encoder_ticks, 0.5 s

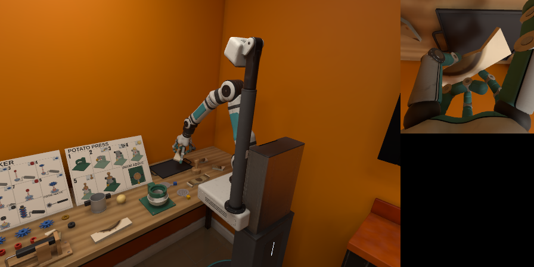R joints -2 15 119 0 22 -39, 612 23 130, 41 2 -91, 69 65 32, 53, tips 0 -32 146, 112 -37 129, 19 28 148, -21 31 148, 20 6 93. Torso joints 671. Base. Camera -565 795 767, 74 -59 -34, -61 -79 5
2023,2216,3398,2053,2299,1604,53,0,-32,146,112,-37,129,19,28,148,-21,31,148,20,6,93,671,0,0,2048

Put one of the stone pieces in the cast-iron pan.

1919,2375,3154,2073,2583,1324,38,0,-21,142,112,-37,129,14,18,145,-18,24,146,20,7,93,671,0,0,2048
